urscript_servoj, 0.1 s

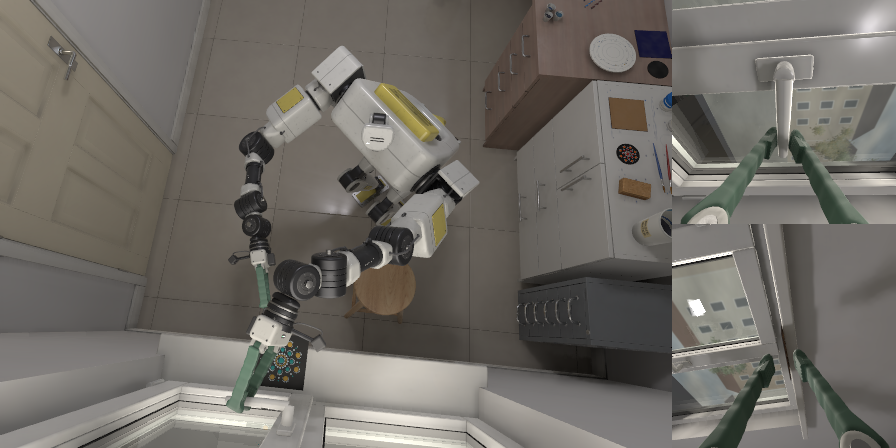R joints 118 5 -58 75 -22 -10 -22, 821 196 1031, 50 87 0, 0 0 -100, 30. L joints 165 8 -46 24 -16 -61 -55, 925 380 1462, 89 45 -4, 13 -18 97, 16. Torso joints 165. Camera 706 385 2235, -17 -20 -96, -77 64 1
servoj([2.0625, 0.0940, -1.0139, 1.3063, -0.3886, -0.1660, -0.3855]) # right
rq_move(193) # right
servoj([2.8878, 0.1398, -0.8068, 0.4229, -0.2831, -1.0659, -0.9534]) # left
rq_move(223) # left
set_torso([0.165])

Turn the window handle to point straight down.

servoj([2.0655, 0.0886, -1.0155, 1.2979, -0.3889, -0.1647, -0.3867]) # right
servoj([2.8888, 0.1501, -0.8113, 0.4041, -0.3841, -1.1185, -1.0482]) # left
rq_move(253) # left
